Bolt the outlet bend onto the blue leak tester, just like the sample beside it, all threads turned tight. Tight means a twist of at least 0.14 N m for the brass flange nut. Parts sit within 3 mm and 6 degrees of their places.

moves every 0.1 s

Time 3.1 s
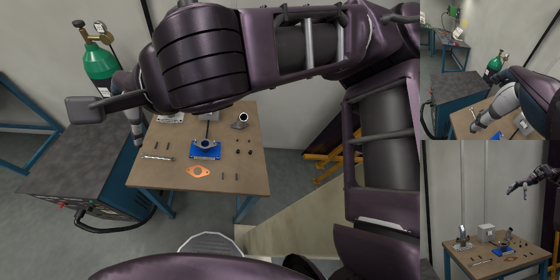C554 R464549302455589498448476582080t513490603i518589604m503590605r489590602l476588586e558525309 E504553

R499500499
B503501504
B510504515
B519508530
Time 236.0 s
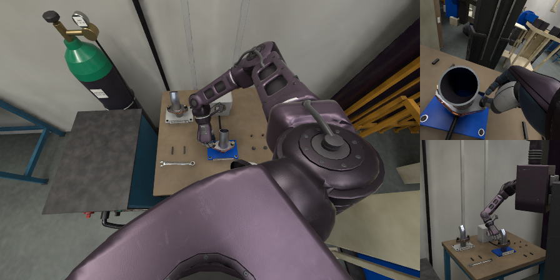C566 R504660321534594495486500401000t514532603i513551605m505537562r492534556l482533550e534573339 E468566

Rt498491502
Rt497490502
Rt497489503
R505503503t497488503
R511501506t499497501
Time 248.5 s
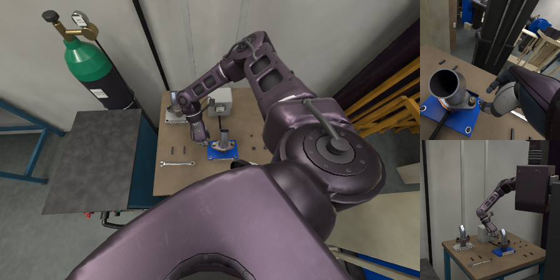C566 R499653321535594500501500400011t513523604i513556605m505537562r492534556l482533551e528568340 E468566

R505505499500510500500
R507506499501512500500
R507507499501513500500
R506507499500513500500
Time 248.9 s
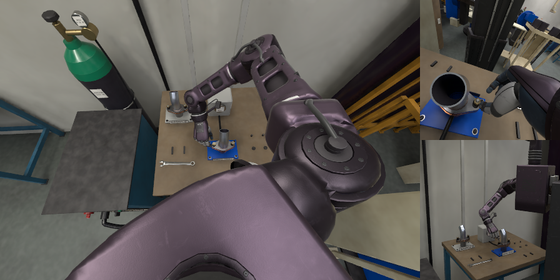C566 R501656321534594495484500401011t513523604i513556605m505537562r492534556l482533551e533569340 E468566

R505506500500512500500
R506506500500510500500
R505506499500509500500
R504506499500508501500e508501499
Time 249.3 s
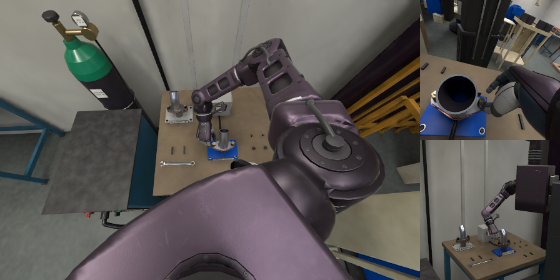C566 R503658321533594490470500405011t513523604i513556605m505537562r492534556l482533551e537571339 E468566

R503506499500507501500
R502507499501505500500
R501508499
R500507499500501500500
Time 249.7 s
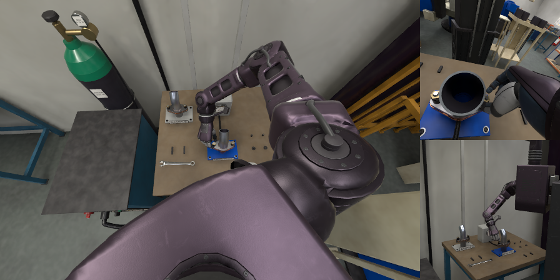C566 R504661321532594488465500406011t513523604i513556605m505537562r492534556l482533551e539572338 E468566

hold
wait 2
Rt500504500i500496500
R500500499
Ri500496500
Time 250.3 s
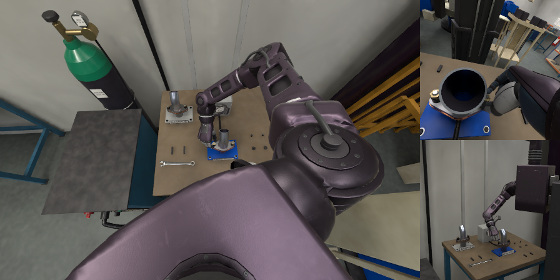C566 R504662321532594488464500407007t513525604i513553605m505537562r492534556l482533551e538573338 E468566

Rt500503500i500495500
Rt500503500i500495500
Rt500498500i501495500
Rt500505499i501494498r500500499l500500499
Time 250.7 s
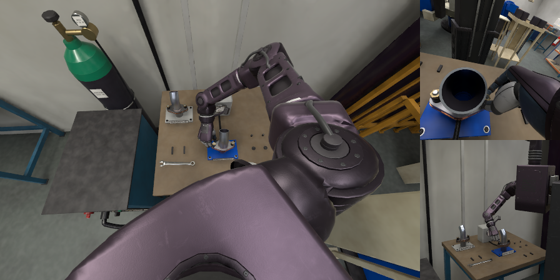C566 R504662321532594488464500407004t513526604i513549606m505537562r492534556l482533550e539573338 E468566

Rt502516494i503484493m500500498r500500498l500500498
Rt503527488i505476487m500500497r500500497l501500498
Rt503528487i505475486l501500498
Ri505474486m500500497r500500498l501500498
Rr500500498l500500498
R499500499500503500500t504527487m500500497r500500498l500500498
R499500500500509500500r500500498l500500498
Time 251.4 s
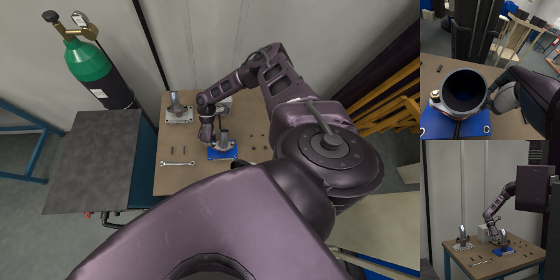C566 R504662321532594487463500407001t512529604i514548605m505537558r492534551l482533546e539573338 E468566

R500500500500514500500
R500500500501516500500m500500498r500500498l500501498
R500500500501516500500
R499500500500516500500
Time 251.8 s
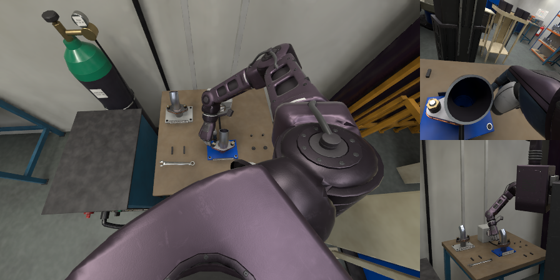C566 R504662321529594482445501416001t510529603i514548605m506537555r492534549l482534544e544573337 E468566

R499500500500516500500t508526488m500500498r499501498l500501499e513497498
R499500500500516500500
R499500500500513500500
hold
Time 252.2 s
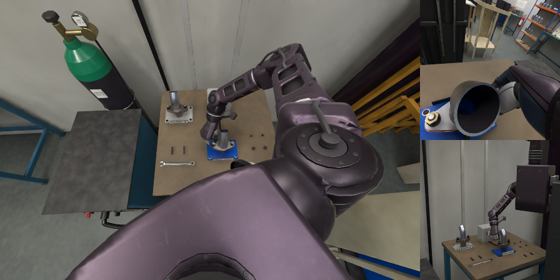C566 R504662321525594476429501429000t508530603i514548605m506537554r491535548l482535543e549573337 E468566

Rt511526488m500501499r500501499
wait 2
Rt506514495i501486494
Rt499500500i500499500m500499501r500499500
Rt500498500i501502500
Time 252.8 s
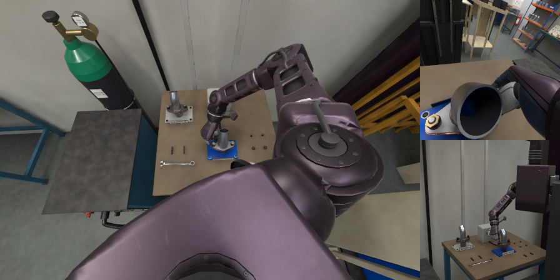C566 R504662321524594475428500431003t507528603i514549605m506537553r492535547l482535543e550573337 E468566

Rt501497500i501504500
R499500500t502495500i500506499m500500502r500500501l500500501
Rt504494501i499506500m500500505r500499503l500499503
Rt503497501i498504500m500499506r500499506
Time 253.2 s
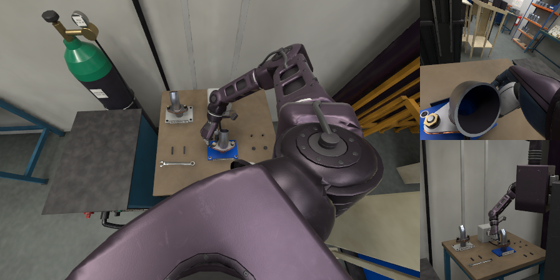C566 R504662321524594475428500431011t510522604i514556605m506537557r492534549l482534545e550573336 E468566

Rt503499501m500500505l501498503
R499498499m500500504l501499503
R499494499500498500500m500500502r500500502l501499502
R498492499500495500500m500500502r500500502
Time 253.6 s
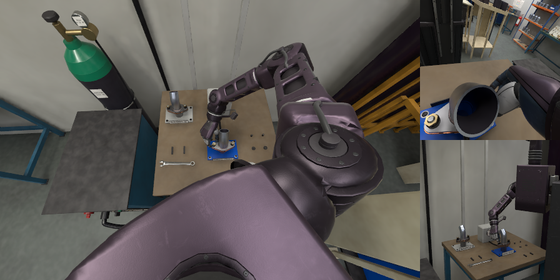C566 R504661322524594475429500430011t512522605i513556605m506536561r492533554l482533548e550572336 E468566

R497492499500492500500l500500501
R495492499500489500500l500500501
R494492499500485500500l500500501
R494492499500483500500l500500501
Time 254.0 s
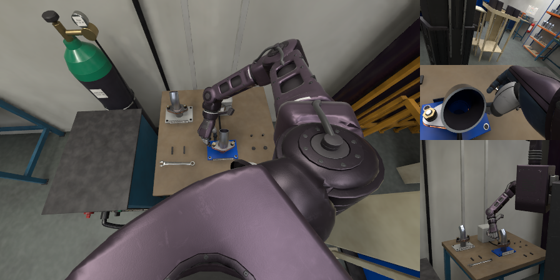C566 R502658322528594480442500418011t512522605i513556605m506536562r492533555l482532549e546571338 E468566

R493493499500482500500
R493493499500482500500e478495505
R493493499500482500500e479495504
R494493499500483499500e481496503
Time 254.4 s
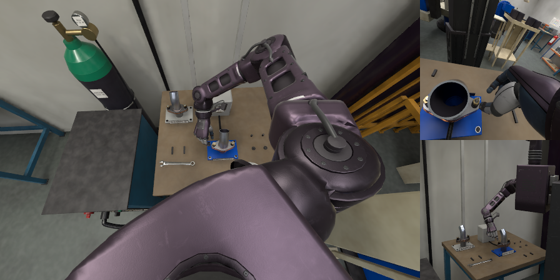C566 R500655322532594487464500407011t512522605i513556605m506536562r492533555l482533550e539569339 E468566

R495494499500484499500
R496495499501486500500
R496495499501489500500
R497496498500492500500
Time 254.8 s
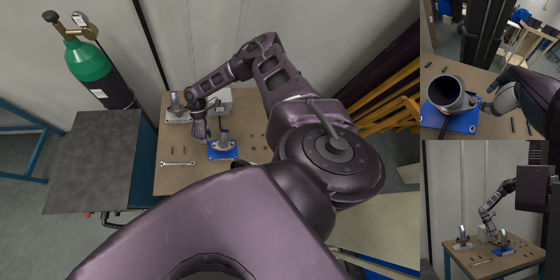C566 R499653322534594494482500402011t512522605i513556605m506536562r492533555l482533550e533568340 E468566

R498497498500495500500
R499499499500497500500
hold
hold
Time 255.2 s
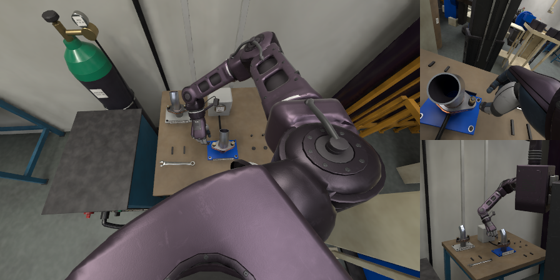C566 R498653322534594495485500401011t512522605i513556605m506536562r492533555l482533550e532568340 E468566

R499499498
hold
R500500498t500504500i500496500
R505504498t501511497i501490497m500500499
R511508497t500503500i500496500m499500500
R513510497t501514496i502488496m500500499r500501499l500500499
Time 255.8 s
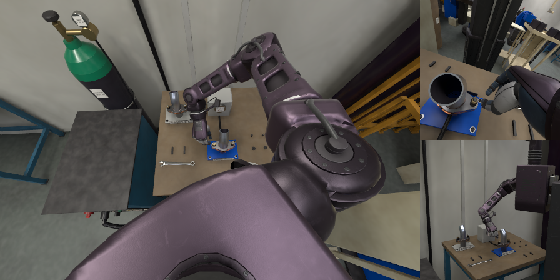C566 R500654322534594495485500401001t513529603i513550604m505536562r492533555l482533550e533569340 E468566

R512511497t500497501i500503501m500500501r500500501l501500500
R508511498t501511496i502490496m500500499r500500499l500500499
R504511498t500493502i499506503m500500501r500500501l500500501
R501509499
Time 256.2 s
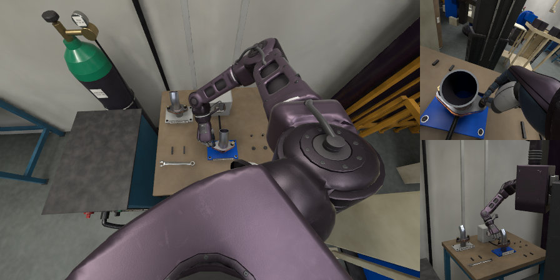C566 R504658321534594495485500401000t513534602i514545603m505536562r492534555l482533549e535572339 E468566

R500507499
Ri499503500
hold
hold
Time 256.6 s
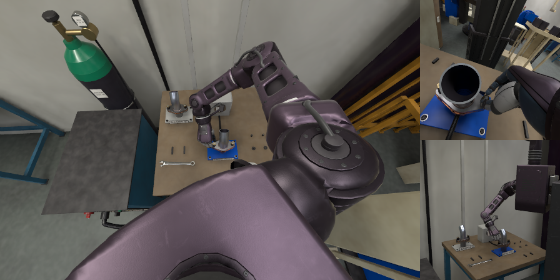C566 R504661321534594495485500401005t513527604i513552605m506536563r492534556l482533550e534573338 E468566

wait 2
R507500503e502497501
R512500507
R498499508
R481500504i500499500
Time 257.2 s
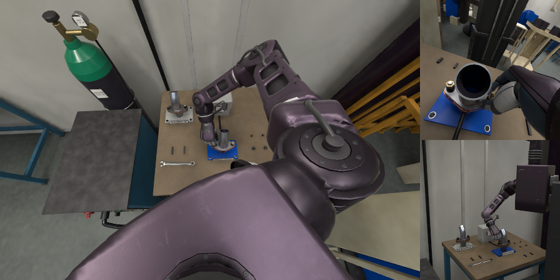C566 R506661324534594495485500401006t513527604i513554605m506536563r492534556l482533550e535572339 E468566

R477500492i500498500
R485501484501500500500i499497500
R507502483
R523500490i500500499
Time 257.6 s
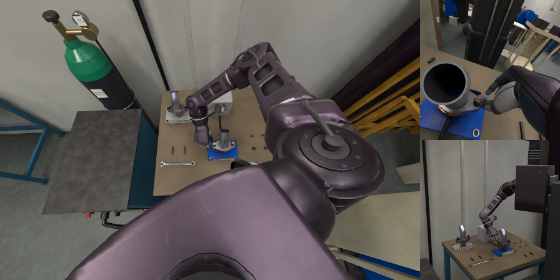C566 R503661319534594495486500401006t512526605i513552606m506536563r492534556l482533550e533573338 E468566

R523499504t501501500i500501500
R515501514i500501500e505500500
R492500515t503503500e486501501
R475500508t501501500
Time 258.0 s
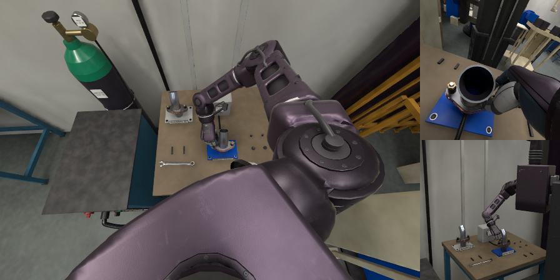C566 R506661324534594495485500401005t513526605i513552605m506536563r492534556l482533550e534572339 E468566

R476500493
R485501484
R508502483
R523500490
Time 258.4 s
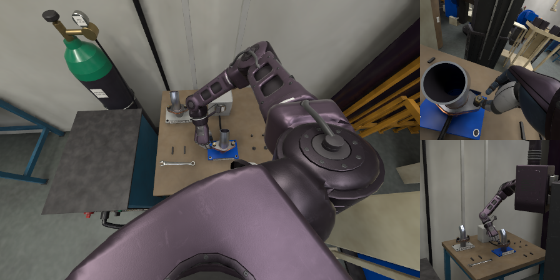C566 R502661319534594495486500401006t512526605i513552605m506536563r492534556l482533550e533573338 E468566

R524499504t501501500
R514500513t507504500
R492499515
R475500508
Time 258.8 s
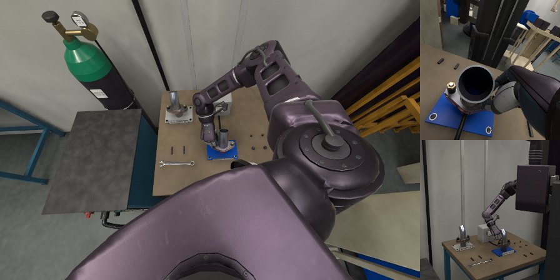C566 R506661324534594495485500401005t513526605i513552605m506536563r492534556l482533550e534573339 E468566

R476500493e481502500
R485501484
R508501483
R524500491
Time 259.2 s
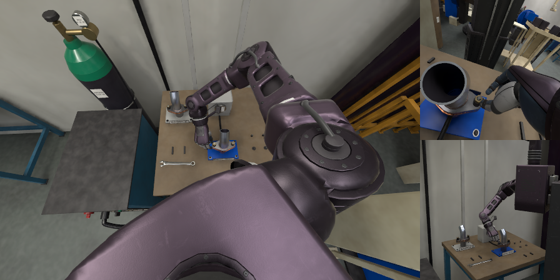C566 R502661319534594495486500401006t511526605i513552605m506536563r492534556l482533550e533573338 E468566

R524500504t501501500
R515501513t507504500
R492500515
R475499508
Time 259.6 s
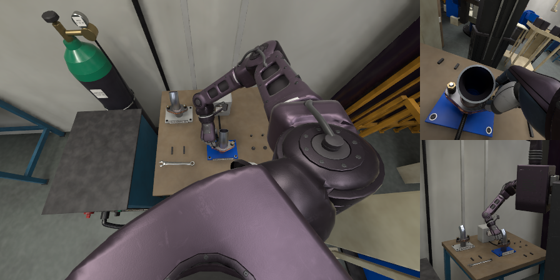C566 R506661324534594495485500401005t513527605i513552605m506536563r492534556l482533550e534573339 E468566

R475499493e481502500
R484499484i499494499e492498501
R508500483e510497501
R524500491i500499500e520495501
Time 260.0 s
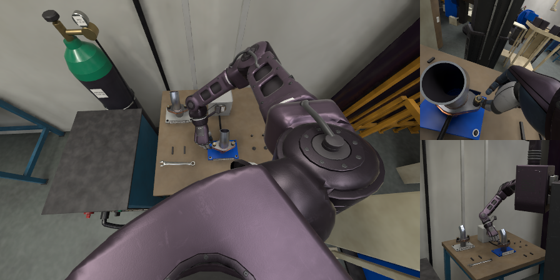C566 R501661320535594495486500401005t513527605i513552606m506536563r492534556l482533550e533573339 E468566

R524500504t501500500
R515501513t507503500
R492500515t504503499
R476500508t501501500
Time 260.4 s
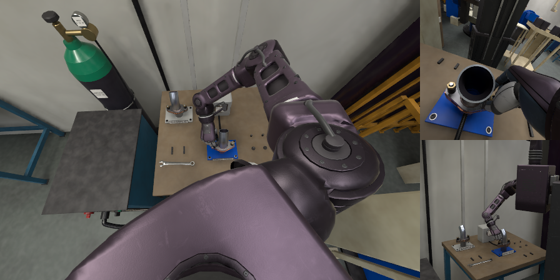C566 R506661324534594495485500401005t513526605i513552606m506536563r492534556l482533550e534572339 E468566

R476500493
R484499484
R507500483i500497499
R524499490e518494502
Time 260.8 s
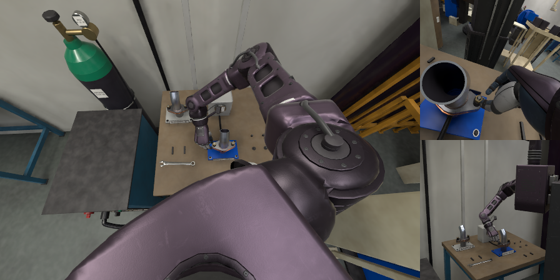C566 R501661320535594495486500401005t513526605i513552606m506536563r492534556l482533550e533573338 E468566

R524499505
R514500514t508505499
R491500515t504504499
R475500507t501501500i500501500
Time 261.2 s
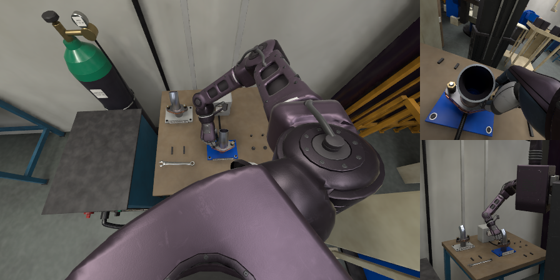C566 R506661324534594495485500401004t513527604i513552605m506536563r492534556l482533550e534572339 E468566

R476500493
R484499485i499495499
R507500483t499500500
R524499490e520495501
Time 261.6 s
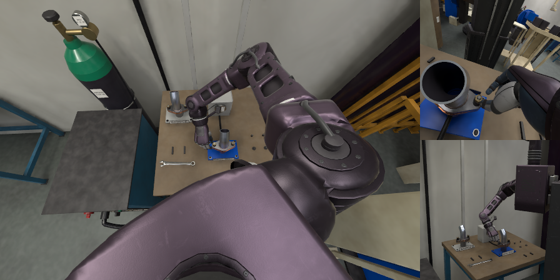C566 R502661319534594495486500401006t511525605i513552605m506536563r492534556l482533550e533573338 E468566

R524499504e516495501
R514500514t508504500e503498501
R492500515t505504499
R476500508t501501500
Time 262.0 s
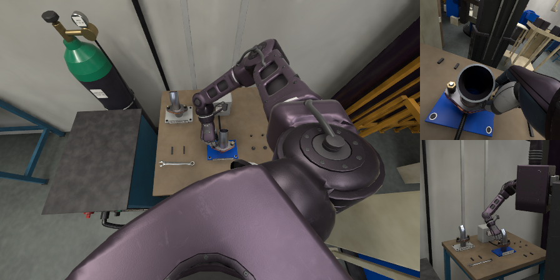C566 R506661324534594495485500401005t513526605i513552605m506536563r492534556l482533550e533572339 E468566

R476500493
R484499484
R508500483i500497499
R524500490i500499500
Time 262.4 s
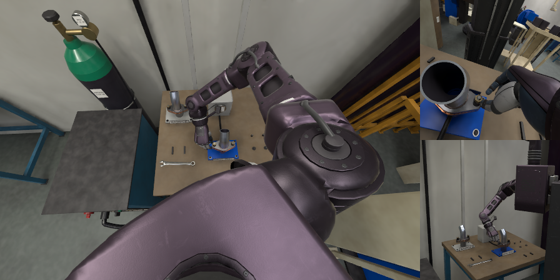C566 R502661319534594496486501401006t511526605i513552605m506536563r492534556l482533550e533573338 E468566

R524500504
R514500514t508505499
R492499515t504504499
R476499508t501501500e477503500
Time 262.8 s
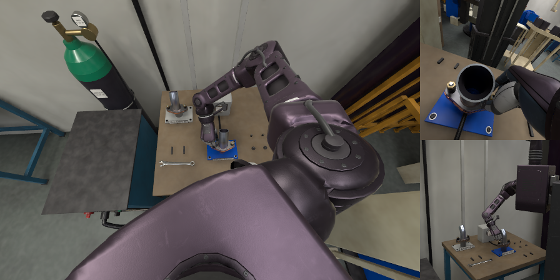C566 R506661324534594495485500401005t513527604i513552606m506536563r492534556l482533550e534573339 E468566

R476500493
R484499484
R507500483
R522500490
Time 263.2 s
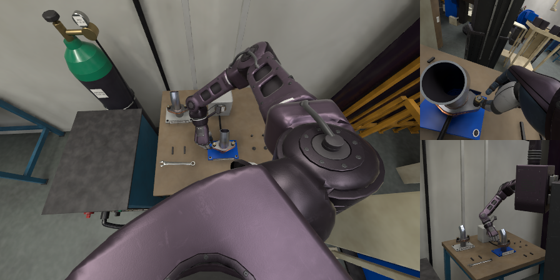C566 R502661319534594496486501401006t511525605i513552606m506536563r492534556l482533550e533573338 E468566

R516500500
R503500506
R494499506t506506499
Rt502503499
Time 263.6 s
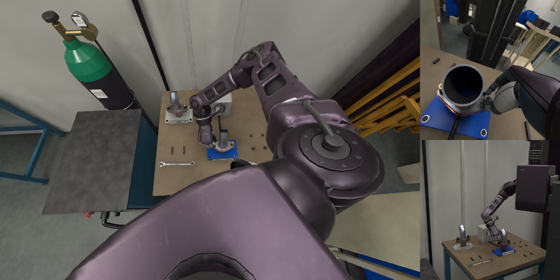C566 R504661321534594495485500401005t513526605i513552606m506536563r492534556l482533550e533573338 E468566

Rt500501500
Rt499500500
Rt498500500
R504500501t499500500
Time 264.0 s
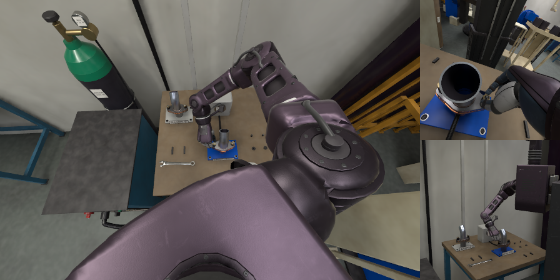C566 R504661321534594495485500401005t513527605i513552606m506536563r492534556l482533550e533573338 E468566

R511500506
R506500508
R488499507e486500501
R478499499
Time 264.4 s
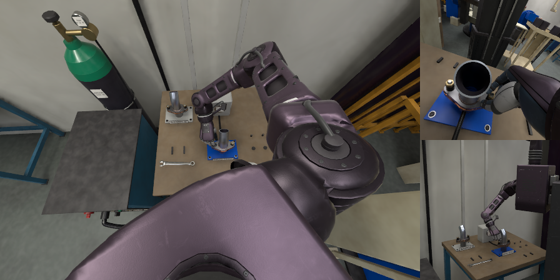C566 R505661324535594495486500401006t513527605i513555606m506536563r492534556l482533550e533573339 E468566

R479499488
R496500483i500493498
R517500485
R525499497i500500499
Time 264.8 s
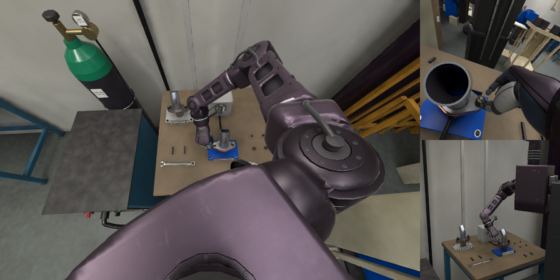C566 R504661319534594496486501401006t508524605i513551605m506536563r492534556l482533550e534572338 E468566

R520500510t505502500i500501501
R503500515t507505500i500501501
R481499512t502502500
R474500500e477503500
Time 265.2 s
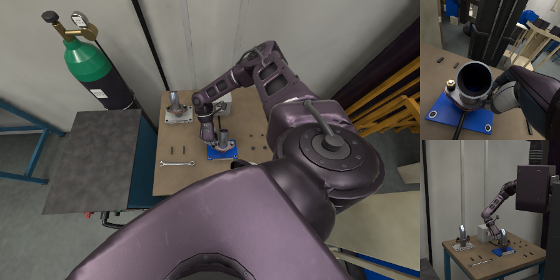C566 R506661324534594495485500401005t513526605i513552606m506536563r492534556l482533550e533573339 E468566

R478499487t499500500
R496499483i499494498
R518500486i500498499
R525500498
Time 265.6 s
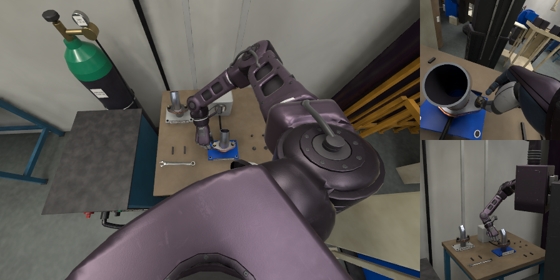C566 R504661319534594496486501401007t508524605i513551605m506536563r492534556l482533550e534572339 E468566

R520500510i500501500
R502500515t507505499
R482499513t502502499
R474500500
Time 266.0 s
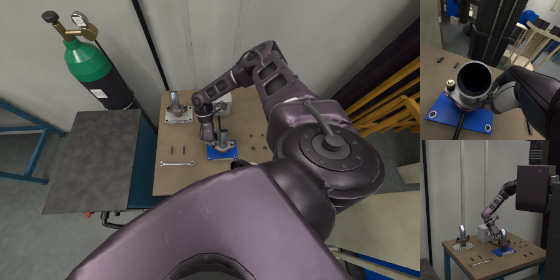C566 R506661324534594495485500401005t513527605i513552605m506536563r492534556l482533550e533573339 E468566

R478499487t499499500i499498500
R496499483i499494499e501497501
R517500486i500498500e514494502
R521500495
